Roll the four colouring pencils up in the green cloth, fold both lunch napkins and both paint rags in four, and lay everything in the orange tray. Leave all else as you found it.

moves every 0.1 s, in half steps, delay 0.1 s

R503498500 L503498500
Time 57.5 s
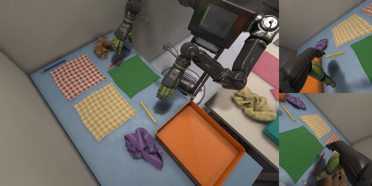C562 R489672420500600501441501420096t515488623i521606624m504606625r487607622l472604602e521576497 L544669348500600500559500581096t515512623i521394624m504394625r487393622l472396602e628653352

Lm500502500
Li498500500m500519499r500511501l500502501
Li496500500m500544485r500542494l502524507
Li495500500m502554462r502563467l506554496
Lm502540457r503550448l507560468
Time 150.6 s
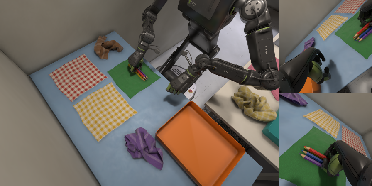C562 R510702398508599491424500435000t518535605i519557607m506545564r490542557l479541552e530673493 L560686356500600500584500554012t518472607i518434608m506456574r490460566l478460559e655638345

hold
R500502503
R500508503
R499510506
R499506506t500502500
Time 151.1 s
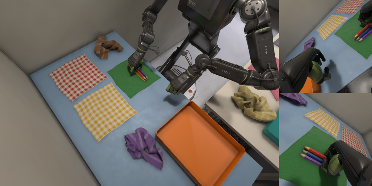C562 R509704398508599491424500435000t518535605i519557607m506545564r490542557l479541552e530673493 L560686356500600500584500554012t518472607i518434608m506456574r490460566l478460559e655638345

R500504503t500501500i500499500
Rt500499500i500501500
Rt500497500i500503500
Rt500494500i499505500
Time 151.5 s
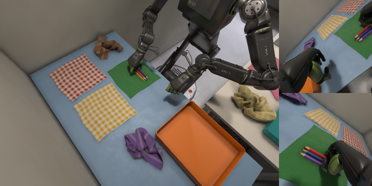C562 R509705398508599491424500435001t518535606i518558608m506545564r490542557l479541552e530673494 L560686356500600500584500554012t518472607i518434608m506456574r490460566l478460559e655638345

Rt500496500i499505500
Ri499504500m500499504r500498503l500500502
Rm500500506r500499506l500499503
Ri500501500m500500506l500499503
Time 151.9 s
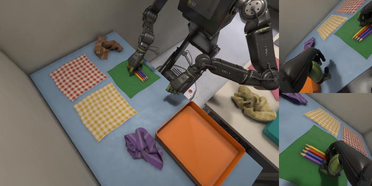C562 R509705398508599491424500435008t518530606i518563608m506544566r490541559l478541553e530673494 L560686356500600500584500554012t518472607i518434608m506456574r490460566l478460559e655638345

R500496503m500500506r500499503
Rm500499504r500500502l501498503
R500496503m500500502r500500502
Rt500499501m500500501r500500502l501499503
Rr500500502l500500502
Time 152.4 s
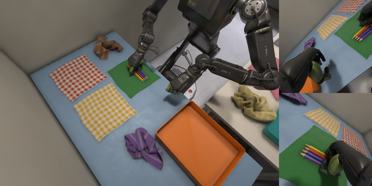C562 R509704399508599491424500435009t518530606i518564608m506543573r490540564l479539558e530673494 L560686356500600500584500554012t518472607i518434608m506456574r490460566l478460559e655638345

Rm500500501
hold
R500492503 L500498503
R501484504 L499498506
R499474506 L498498507
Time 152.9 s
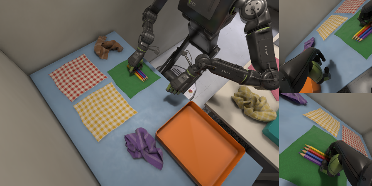C562 R509703399508599491424500435009t518530607i518564608m506543574r490540566l479539559e530673494 L560686356500600500584500554012t518472607i518434608m506456574r490460566l478460559e655638345

R498470507 L496498508
R499468508 L495498512
R499468511 L493498514
R497470518 L490498519
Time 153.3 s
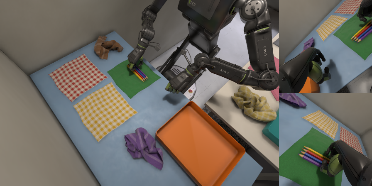C562 R509697400508599490424500435009t518530607i518564608m506543574r490540566l479539559e529673494 L559686358500600500584500554012t518472607i518434608m506456574r490460566l478460559e653640345

R495474525501496502500 L485500525
R492482535505492503500 L475502539500502500500
R491486543507488505500 L467502548499504498500
R492488548506488508500 L465502552
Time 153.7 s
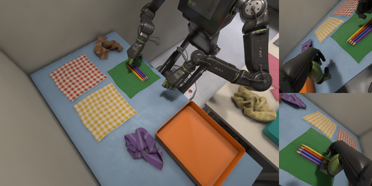C562 R507693406506600493427500432009t518530607i518564608m506543574r490540566l479539559e526671497 L555687364500600500585500553012t518472607i518434608m506456574r490460566l478460559e648644346

R491490549505488506500 L463502553498502501500e446526513
R491490549507488505500 L463504553
R491490546507490505500 L467504551500502500500
R494492536504492505500 L475502542
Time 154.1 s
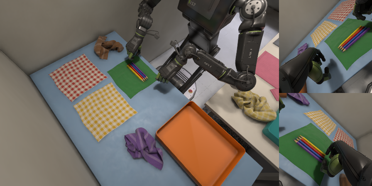C562 R505690417502600498433500426009t518530607i518564608m506543574r490540566l479539559e523668507 L547688376500600500585500552012t518472607i518434608m506456574r490460566l478460559e636650350

R496494527503494503500 L482500528500502500500
R500496513501496502500 L491500515
hold
hold
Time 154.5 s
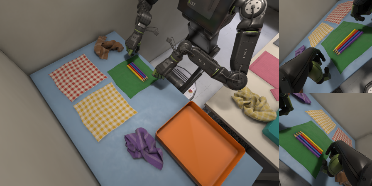C562 R504690421500600499436500423009t518530607i518564608m506543574r490540566l479539559e521666513 L543688381500600500586500551012t518472607i518434608m506456574r490460566l478460559e629653353

hold
R501498502 L501498502
hold
Lt500500501i499499502m500500501
Lt500506509i499491511m499500512
Lt499520517i501476517m499491532
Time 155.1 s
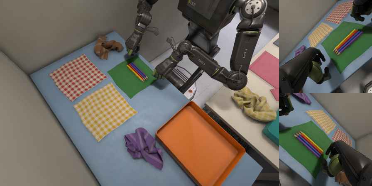C562 R504690421500600500436500423009t518530607i518564608m506543574r490540566l479539559e521666513 L543688381500600500586500551012t518472607i518434609m506456574r490460566l478460559e629653353

Lt498533515i505467513m499463546
Lt500532506i504475504m501441536
Lt499519500i503489499m501456518
Lt498509499i503495499m501473502
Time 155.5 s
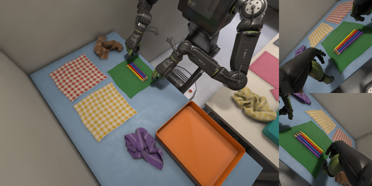C562 R504690421500600500436500423009t518530607i518564608m506543574r490540566l479539559e521666513 L543688381500600500586500551078t517503624i521399626m505422623r490460566l478460559e629653353

Lm500489499
Lm500493499
hold
Rt500500501i500501502m500500501
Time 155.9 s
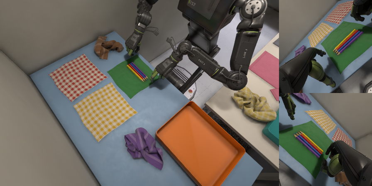C562 R504690421500600500436500423009t518530607i518564608m506543574r490540566l479539559e521666513 L543688381500600500586500551096t515512623i523396625m506394625r490460566l478460559e629653353

Rt500493509i499510511m499501512
Rt501478517i500523517m498513534
Rt500469515i503535513m499542546
Rt498468506i506529504m501554536
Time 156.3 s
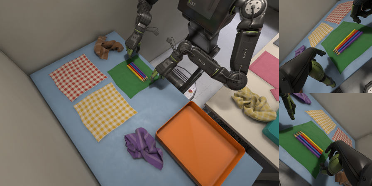C562 R504690421500600500436500423036t518515621i517583624m505549600r490540566l479539559e521666513 L543688381500600500586500551096t515512623i523396625m506394625r490460566l478460559e629653353

Rt498480500i506515499m502547515
Rt498490499i504504499m501526502
Rt499496499
hold
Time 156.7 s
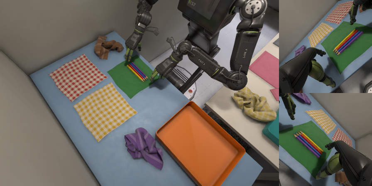C562 R504690421500600500436500423096t516489623i524605625m506604626r490540566l479539559e521666513 L543688381500600500586500551096t515512623i523396625m506394625r490460566l478460559e629653353

Ri500501500m500501500
R501500502t499516502i500488501m500489500 L501500502t500484501i500512500m500512500
Rt499517502 L500502503
R501502504t500515501i500489500m500489500 L499504506t500486501i500511500m500512500
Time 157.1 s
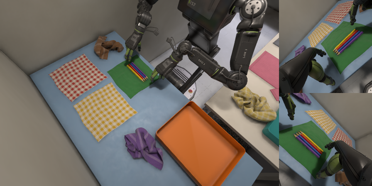C562 R504690421500600500436500423087t515496624i524597626m506600626r490540566l479539559e521666513 L543689381500600500586500551086t515503625i523404626m506400625r490460566l478460559e629653353

R504504507t500510500i500490500m500489500 L499504506t500488500i500511500m500512500
R504506507t500511500i500489500m500488500 L498506507t500487500i500513500m500512500
R504506507t500513500i500489500m500488500e496496508 L498506507t500488500i500511500m500512500
R504506507t500511500i500490500m500488500 L498506507t500490500i500512500m500512500
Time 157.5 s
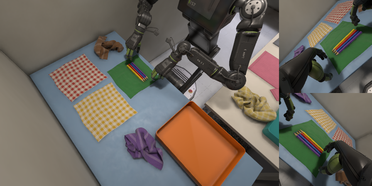C562 R504691422500600499436500423057t515512625i524583626m506585626r490540566l479539559e522666514 L542690382500600500586500551054t515487625i523419625m506416625r490460566l478460559e628654354

R505504506t500509500i500488500m500488500 L498506507t500491500i500512500m500512500
R504506507t500508500i500488500m500488500 L499506508t500495500i500504500
R502506506t500503499i500497499m500497499r500500499 L499508508t500497499i500502499m500502499r500500499
R502506506t500503500i500496500m500496500r499500500 L498508507t500497500i500503500m500504500r500500501
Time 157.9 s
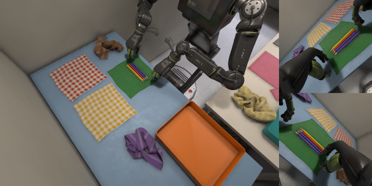C562 R505693424500600500436500423031t515524625i524569626m506570626r490540566l479539559e522666516 L542692384500600500586500551034t515477625i523429626m506429625r490460566l478460559e627656355

R504506507t500503499i500497499m500498499 L498506507t500499500i500502500m500501500r500500501
R504506507t501507498i499494499m500495499r500500498l500501498 L499506506t500495499i500503500m500503500r500500498l501500499
R505504506t500502500i500499500m500499500r501500500l500501500 L501508507t500499500i500501500m500501500r500500499l501500500
R505504506t500504500i500498500m500498500r500500499l500500499 L499506508t500495499i500503499m500503499r500500499l501500499
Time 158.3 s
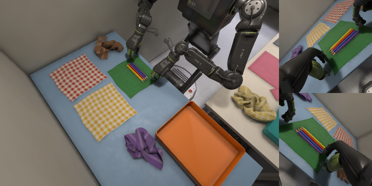C562 R505695425500600500436500423022t516529623i523565625m506567625r490540565l479539558e522666518 L541694385500600500586500551027t515474624i523432625m506431625r490460565l479460559e627657356

R502506506t500499500i500501500m501500500r500500501l500500501 L498506507t500499500i500501500m500501500r500500501l500500501
R502506506t500497500i500502500m501500500r500500501 L498506507t500495499i500503499m500503499r500500499l500500499
R504506507 L498506507t500500501i500499500m501500500r500500501l500500501
R504506507 L498506507t500502501i500499501m500500501
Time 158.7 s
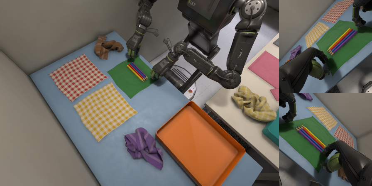C562 R506696426500600500436500423024t515528624i524567625m507567625r490540566l478539559e523666520 L540696387500600500586500551021t515470623i523435625m506434624r490460565l479460559e626658357

R504506507 L499508506m500499501
R502504506 L499506506t500502500
R503502503 L499504506
R503502503
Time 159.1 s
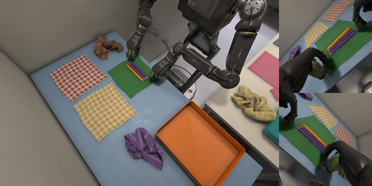C562 R506698428500600499436500423026t515526624i524567625m507567625r490540566l478539559e524665522 L539697388500600500586500551025t515473624i523433626m506433625r490460566l479461560e625659359

L501500502
hold
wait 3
R503496497 L503498500
hold
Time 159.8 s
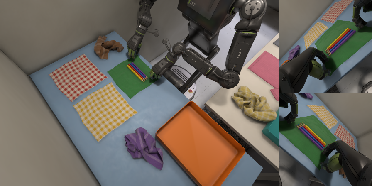C562 R506698428500600500436500423026t515526624i524567625m507567625r490540566l478539559e524665522 L539698388500600500586500551026t515474624i523433626m506433625r490460566l479461560e625659359

R504498499
L502498499
hold
hold
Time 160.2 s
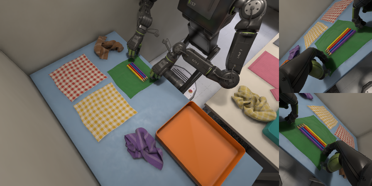C562 R506698428500600500436500423026t515526624i524567625m507567625r490540566l478539559e524666522 L539698388500600500586500551026t515474624i523433626m506433625r490460566l479461560e625659359

Re512508495 L503498500
Re534522491
Re549532484
R501498502e558536479
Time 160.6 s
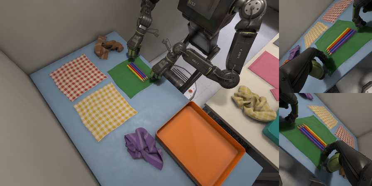C562 R506698428500600499436500423026t515526624i524567625m507567625r490540566l478539559e528668521 L540698388500600500586500551026t515474624i523433626m506433625r490460566l479461560e626659359

Re559534475
Re545524479
hold
hold
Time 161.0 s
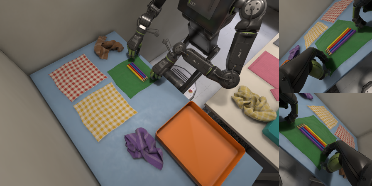C562 R507698428500600500436500423026t515526624i524567625m507567625r490540566l478539559e539675516 L540698388500600500586500551026t515474624i523433626m506433625r490460566l479461560e626659359

R500500500 L501500502
R501504502 L501502502
R501506502 L501506502e500496497
R503508500 L501508502
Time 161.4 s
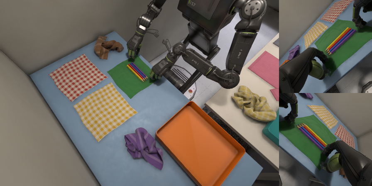C562 R506699428500600500436500423026t515526624i524567625m507567625r490540566l478539559e540675516 L540699388500600500586500551026t515474624i523433626m506433625r490460566l479461560e626659359

R503510500 L502508499
R503510500 L503508500
R501510502 L501508502
R501510502 L500508500
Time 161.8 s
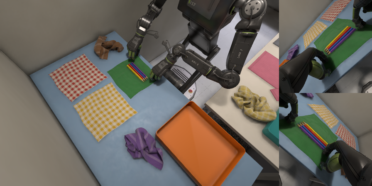C562 R506701428500600500436500423026t515526624i524567625m507567625r490540566l478539559e541675517 L540701388500600500586500551026t515474624i523433626m506433625r490460566l479461560e626659359

R501506502 L500506500
R503502500 L503504500
hold
R501500502
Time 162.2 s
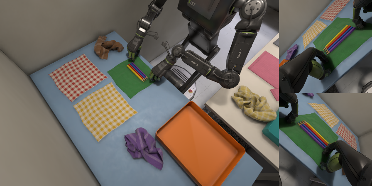C562 R507703428500600500436500423026t515526624i524567625m507567625r490540566l478539559e541675517 L539702388500600500586500551026t515474624i523433626m506433625r490460566l479461560e626659359

hold
Li500500499
hold
R503500500 L501500502
R503502500 L501502502
hold
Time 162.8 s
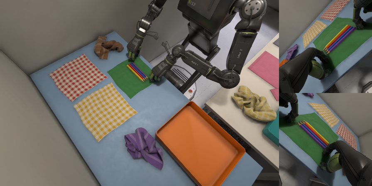C562 R506704428500600500436500423026t515526624i524567625m507567625r490540566l478539559e542675518 L539703387500600500586500551026t515473624i523433625m506433625r490460566l479461560e626659359

hold
R500502500
R500504500t500500501
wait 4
R500504500t500504499 L499500498t500498500m500501500
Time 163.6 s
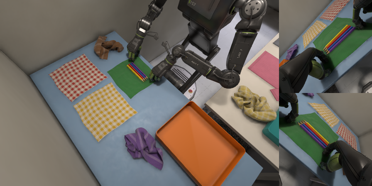C562 R507704428500600500436500423026t515526625i524567625m507567625r490540566l478539559e542675517 L539703388500600500586500551025t515473624i523433625m506433625r490460566l479461560e626660359

R499502498t501508498i500498499m499497499r500500498l501500499 L496500498t501491498i500503500m500504499r500500498l500500498
R497502497t501514497i499495499m499495499r500500497l501500497 L496500498t501485496i499506499m500507498r500500497
R496500495r500500497 L496500498t501484495i499507498m500508497r500500497l501500497
R497498497t501510497i499495499m500495498r500500497l501500498 L497500497r500500497
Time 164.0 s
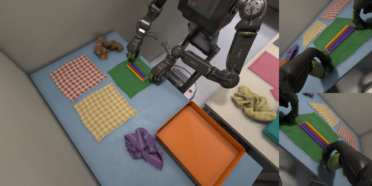C562 R506704427500600500436500423013t516536622i523564624m506563624r490540564l479539557e541675517 L539703387500600500586500551010t516462622i523437624m506438624r490460564l478460558e626659359

R499498498t501508497i500495499m500495498r500500497l500500498 L497498497i500504499m500504499r500500497l501499498
R497498497t500506498i500495499r500500497l500500498 L497496497t500497500r500500497l500500498
R499498496t500504499m500497500r500500497l500500498 L497496500r500500497l500500498
R499498496i500498500m500498500r500501497l500501498 L497498500t500497500i500503500m500502500l500500498
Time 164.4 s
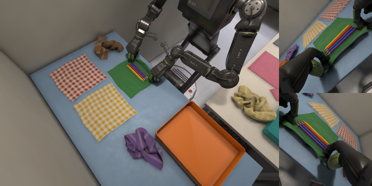C562 R505704426500600500436500423000t517545620i523559623m506558622r490540560l479540554e541675516 L538703386500600500586500551000t516455620i523441623m506443622r490460561l479460555e625659359

Rt500503499i500497500m500497500l500501498 L497498497t501497499i500504500m500503500r500499497l500499498
R499498498t500504499i500496499r500501498l500501498 L497498497t501496499l500499498
R497498497m500497500 L499498498i499504499m500504499l500499498
Rt500505499i499496499r499501499l500501499 Lt500495499i499504499r500499499
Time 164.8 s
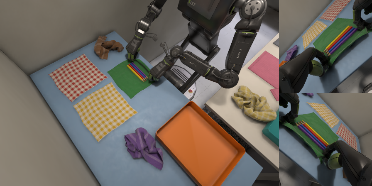C562 R505704425500600500436500423000t516545620i523558624m506556623r491541557l479541552e540675515 L537703386500600500586500551000t516455620i523443624m506444623r490459557l478459552e625659359

Rm500497499r499501499 L500500500t500494498i499505499l500499499
Rt500506498i499495499m500497499 Lm499504499r500499499
Rm500496499r500501499 Lr499499499
Lt501493497i499506498m500505498r499499499
Rt500507497i499494498r500501499
hold
Lr500499500
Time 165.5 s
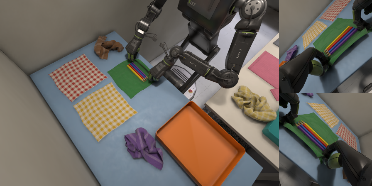C562 R504704425500600499436500423000t516545621i523558624m506555624r490543556l478542551e540675515 L536703386500600500586500551000t516455621i523443624m507445624r490458556l478458551e624659359

R501498502 L503498500
R499494498503500497500 L502494499503500497500
R497490497508500494500 L497490497506500492500
R495484494510500490500 L493486495510500490500
R491480492511500486500 L492482494511500488500
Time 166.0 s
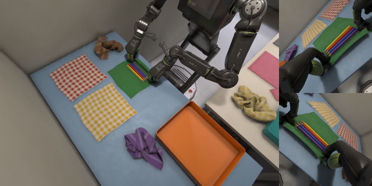C562 R504703425504600503436505423000t516545621i523558624m506555624r490543556l478542551e539675513 L536702385504600503586495551000t516455621i523443624m507445624r490457556l478458551e623659359

R490482490513500484500 L491480492513500484500
R490486490513500484500 L491484492513500484500
R491488492513500484500 L490488490514500486500
R490490490514500486500 L490490490514500486500
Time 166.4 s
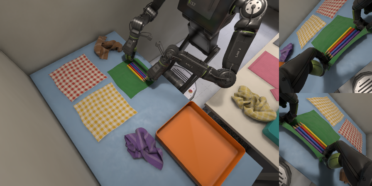C562 R502700423516598513438520424000t516545621i523558624m506555624r490543556l478542551e532674504 L534699384515598513584480550000t516455621i523443624m507445624r490457556l478458551e618656358

R490490490514500486500m500496498 L490490490513500484500
R490492490513500484500 L490492490513500484500
R488494489513500484500 L487494490513500484500
R487494487513500484500 L488494489513500484500
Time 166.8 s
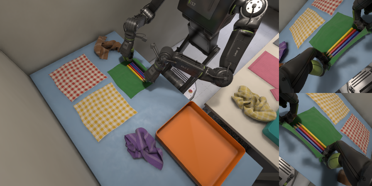C562 R499698421527594523441535427000t516545621i523558624m506555624r490543556l478542551e526671495 L532697382527593523581465547000t516455621i523443624m507445624r490457556l478458551e612653357

R487496487511500486500 L487496487514500486500
R487498487513500487500 L487498487513500487500
R487498490514500486500 L488500489511500486500
R487500490513500484500 L488500489513500484500
